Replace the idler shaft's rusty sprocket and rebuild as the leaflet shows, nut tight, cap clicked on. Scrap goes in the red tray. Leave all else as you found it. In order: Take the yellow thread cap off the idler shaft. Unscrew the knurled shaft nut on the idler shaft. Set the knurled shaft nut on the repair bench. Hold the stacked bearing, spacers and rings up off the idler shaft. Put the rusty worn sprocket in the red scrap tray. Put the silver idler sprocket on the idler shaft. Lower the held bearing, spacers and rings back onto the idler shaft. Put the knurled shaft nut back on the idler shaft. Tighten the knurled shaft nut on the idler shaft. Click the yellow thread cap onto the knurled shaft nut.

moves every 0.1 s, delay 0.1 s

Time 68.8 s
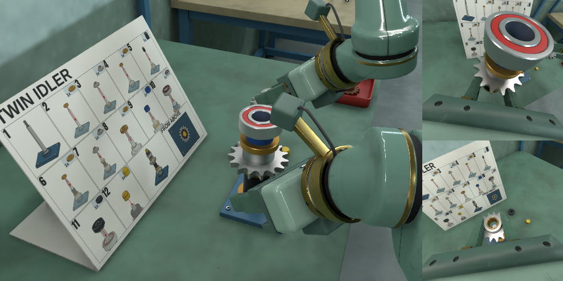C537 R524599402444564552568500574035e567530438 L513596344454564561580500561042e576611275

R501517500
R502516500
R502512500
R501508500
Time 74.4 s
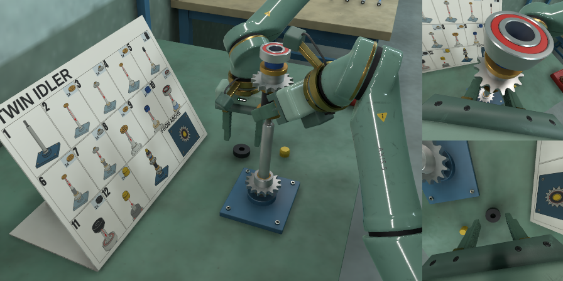C537 R518646436500600500405500531055e570557475 L524606402453564561579500561042e566618317

L501511499
L501507500
L501502500
hold
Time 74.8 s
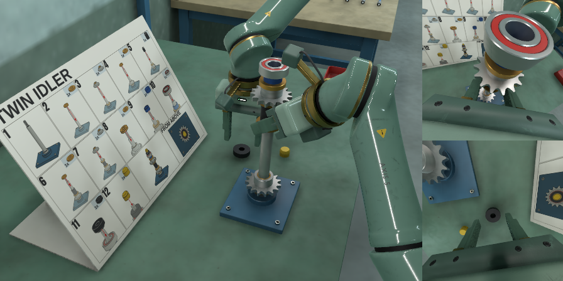C537 R518646436500600500405500531055e570557475 L524612402453564561579500561042e568620315

hold
R501503500 L501501500e504504501
R501507500 L501506500
R501513500 L501513500
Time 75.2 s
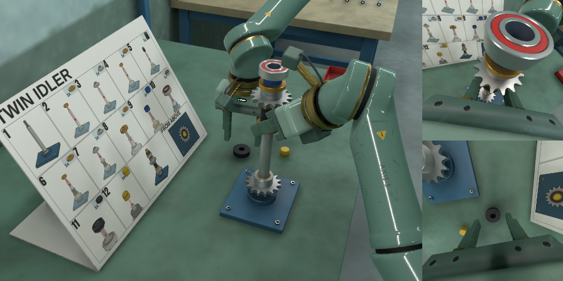C537 R518647436500600500405500531055e569557475 L524612402453564561579500561042e569621315

R500516500 L501518500
R500514500 L501522500
R501509500 L501522500e513510495
R501504500 L501522500e513510496
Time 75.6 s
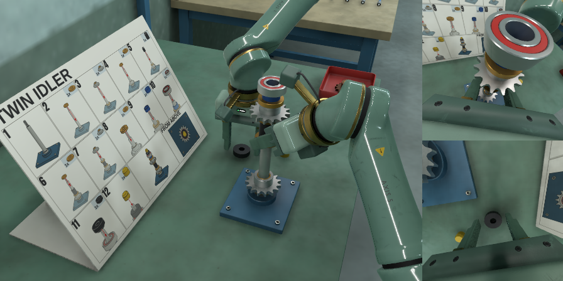C537 R518653436500600500405500531055e569561474 L524621402453564561579500561042e573624313

R501501500500500500460 L501521500
R501499500500500500460 L502522500
R501499500500500500460 L502521500
R501499500500500500490 L501516500
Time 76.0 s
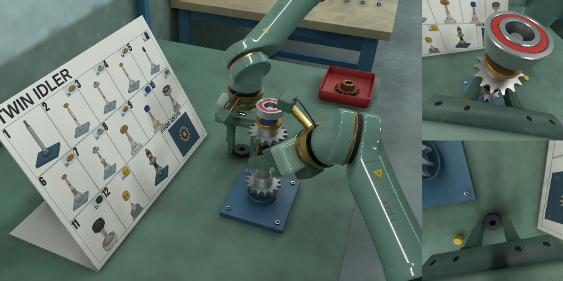C537 R518654436500600500405500531037e568562474 L524631402453564561579500561042e578628311

R500499500500500500490 L501512500
R500499500500500500490 L501509500
L501506500
R501499500 L501502500
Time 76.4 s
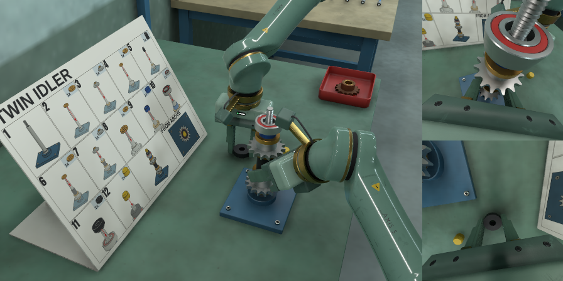C537 R518654436500600500405500531036e568562474 L524638402453564561579500561042e580629309

hold
hold
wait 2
R501493500 L501500500500500499522
R501484499500499500500 Le503502502
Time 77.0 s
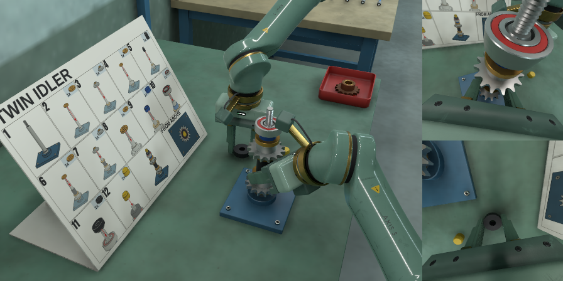C537 R518654436500600500405500531036e568562474 L524639402453564561579501561042e580629309

R501473497500493500500 L504499495
R501464495500485500500 L509496489
R502456491500475500500 L515492480
R503451487500465500500 L521490473
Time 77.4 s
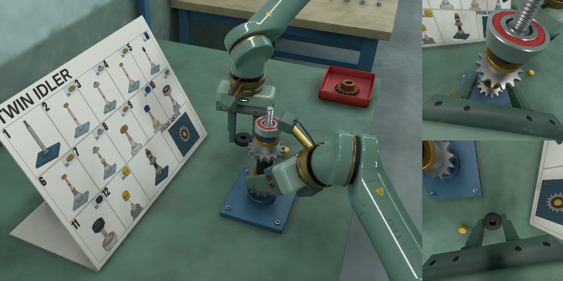C537 R518644435500600500402500520036e570555475 L525638400454565561579500561064e582630308

R504450485500460499500 L524490468
R504450485500459499500 L525490467500500500540e517500468
R504451484500458500500 L525491468500500500540e519499469
R504453482500457500500 L523493470500500500531
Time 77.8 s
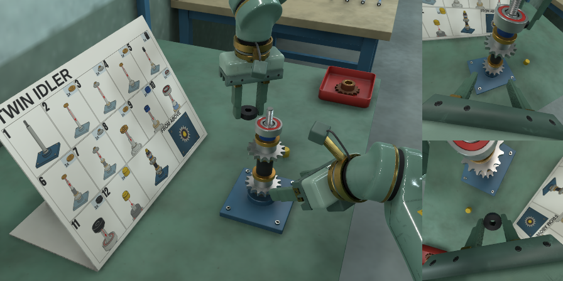C537 R520623430500600500407500464036e572543474 L535634387453564561579500561079e588630295

R505455480500456499500 L517495477
R505456478500456499500 L511497485
R505460476500456500500 L506499493
R506465473500456500500 L502499498
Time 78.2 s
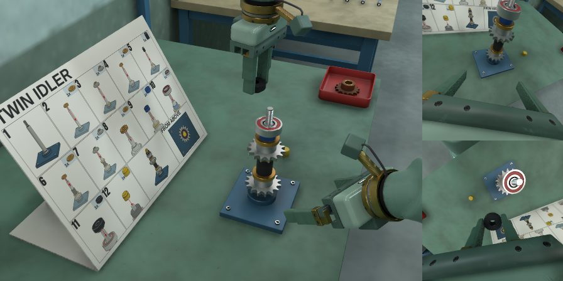C537 R522603421500600500449500414036e574532469 L543632377453564561579500561110e594628284

R508476469500459500500
R508489466500464500500
R507504469500474500500
R505515476500484500500
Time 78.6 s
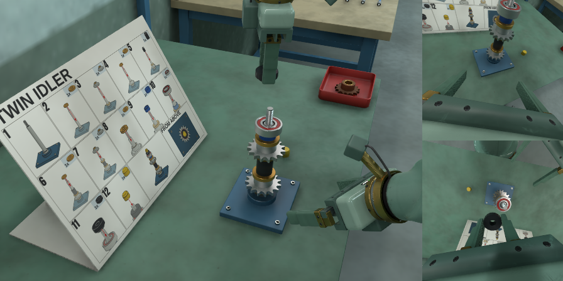C537 R525593408500600500508500400036e573527461 L544632377454564561580500561110e594628283

R503518486499492500500
R502514494499497500500
R501508499
R501502500
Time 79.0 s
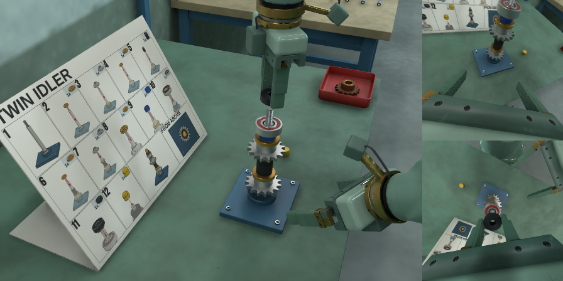C537 R526599401500600500523500403036e570530457 L544632377454564561580500561110e594628283

hold
hold
R500500501
hold
R500500500
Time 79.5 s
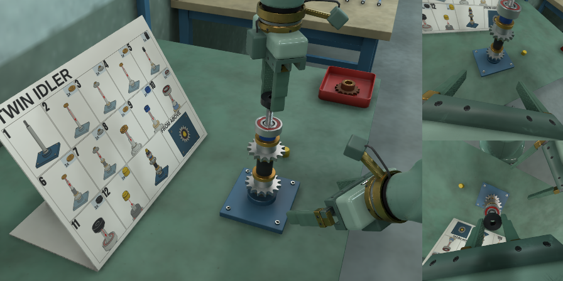C537 R526600401500600500523500403036e570531457 L544632377454564561580500561110e594628283

R500501500
R500503500
R500505500
R501506500
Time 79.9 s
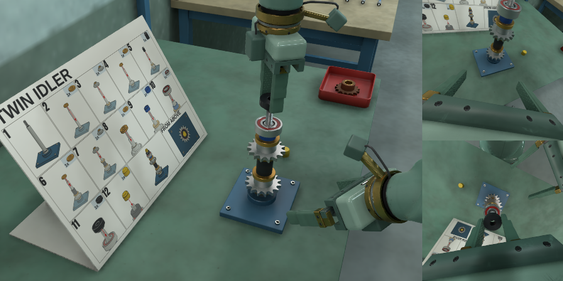C537 R526601401500600500523500403036e570531457 L544632376454564561580500561110e594628283

R501505500
R501502500
hold
hold
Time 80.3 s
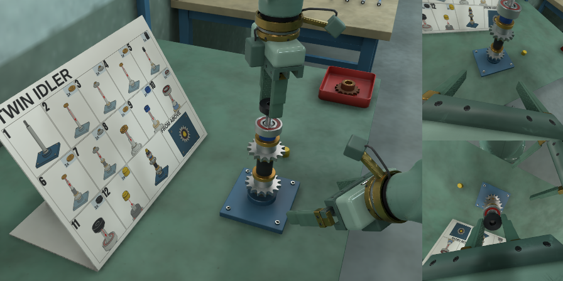C537 R526604401500600500523500403036e569532458 L544632377454564561580500561110e594628283

R500504500
R500508500
R501510500
R501509501
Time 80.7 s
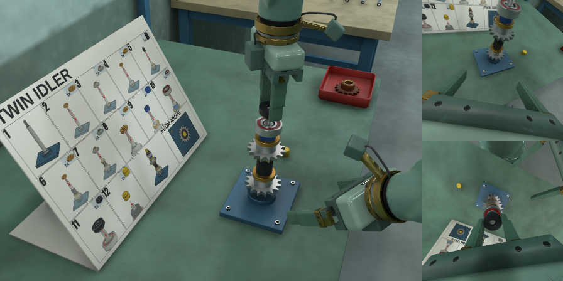C537 R526605401500600500523500403036e569534458 L544632377454564561580500561110e594628283

R501505501
R501502500500502500500
R501502500500511500500
R500502500500524500500e501497498
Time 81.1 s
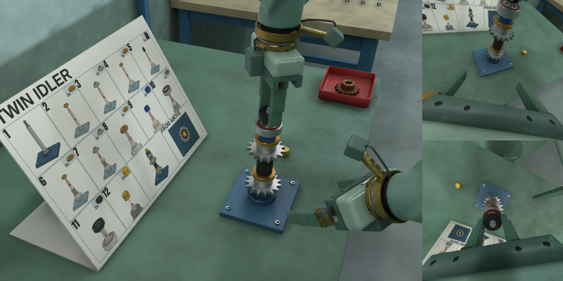C537 R526607401500600500522500402036e568535458 L544632376454564561580500561110e594628283

R500502500500540500500
R500502500500553500500
R500502501500558500500
R501502501500559499500
